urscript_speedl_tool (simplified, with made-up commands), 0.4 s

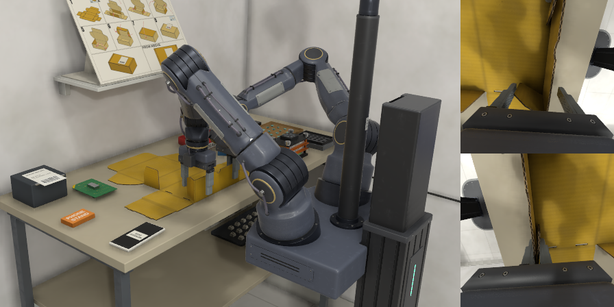R 24 709 1705, -1 100 1, -78 -1 63, 8. L -85 703 1590, 0 100 0, 78 0 -63, 85. Base. Camera 1604, 1 35 94, 100 -2 0

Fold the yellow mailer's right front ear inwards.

right: speedl(in_tool([0.000, 0.000, 0.000, 0.00, 0.00, 0.00]), a=5)
right: rq_move(255)
left: speedl(in_tool([-0.025, -0.009, -0.132, -0.01, 0.00, -0.24]), a=5)
left: rq_move(124)
set_base([0.000, 0.000, 0.000])
